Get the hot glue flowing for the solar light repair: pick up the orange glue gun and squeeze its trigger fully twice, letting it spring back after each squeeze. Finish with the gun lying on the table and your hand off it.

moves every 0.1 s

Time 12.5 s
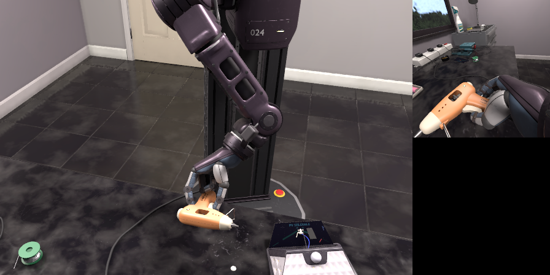C535 R502628377492572431405516528029t512519604i520562605m506561605r492536547l482535543e491545422

Ri500501500m500501500
hold
Rm500498499
Rt502507500r500498507l501498506
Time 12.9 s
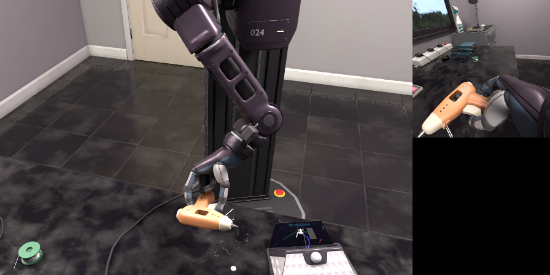C535 R502628377492572431405516528039t511512604i520565605m506564606r492536547l482535543e491545422

hold
Rt502510499i499496500m499496499
Rt502521496i499491499m499490498r500500501l500501500
Rt503532490i498484497m499484495r500500498l500500498
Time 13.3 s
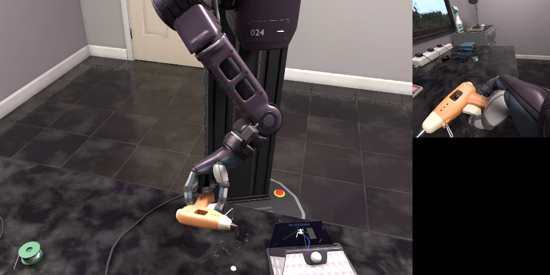C535 R502628377492572431405516528038t512514605i520565605m505564606r492534554l482533548e491545422

Rt504539486i498480495m499480493
Rr500500498l501500498
Rr500500498l501501498
Rt504535486r500500498
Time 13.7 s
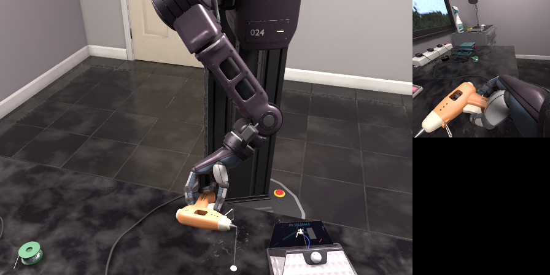C535 R502628377492572431405516528032t511518604i519563605m504562606r492534551l483534546e491545422

Rt503527492i499485497m500485495r500500498l500500498
Rt503524493i499486497m500487495r500500498l500500498
Rr500500498
Ri499487497r500501498l500501499
